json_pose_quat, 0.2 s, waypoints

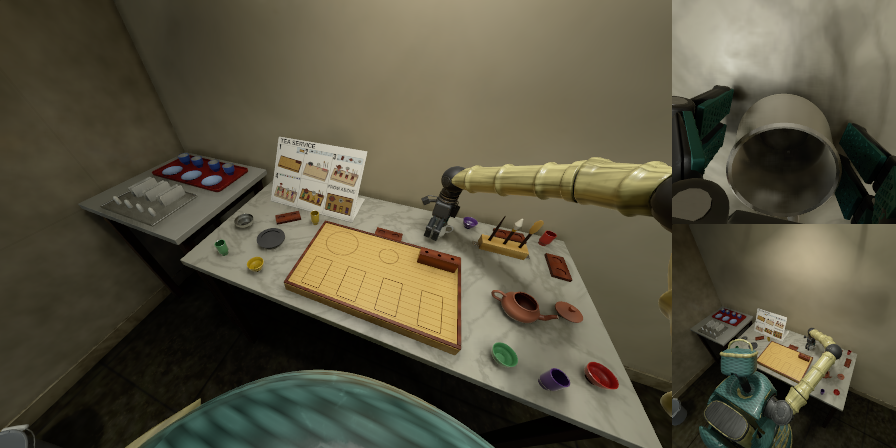R 891 -94 30, 0 0 -100, 96 -28 0, 92. Base. Camera 128 31 655, 69 28 -67, 38 -93 0
{"arm": {"position": [0.891, -0.094, 0.030], "rotation": [0.002, 0.800, 0.600, -0.001], "gripper": 0.092}, "base": [0.000, 0.000, 0.000]}

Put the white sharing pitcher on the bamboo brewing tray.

{"arm": {"position": [0.891, -0.095, 0.030], "gripper": 0.062}}
